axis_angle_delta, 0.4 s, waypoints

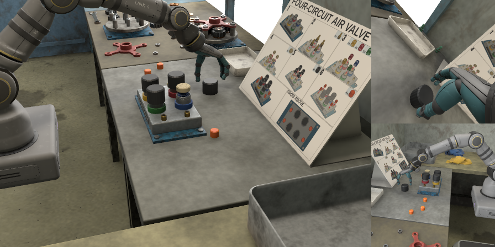R 635 106 50, 0 0 -100, 100 0 0, 64, tips 12 1 105, 20 78 105, 5 77 106. Base. Camera 253 -1029 562, 22 84 -49, 96 -27 -2

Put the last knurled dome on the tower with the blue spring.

position: 0.0 0.0 -0.5; gripper: 6.1; thumb: 0.0 0.2 0.0; index: 0.0 -0.2 0.0; middle: 0.0 -0.2 0.0
base: 0.0 0.0 0.0
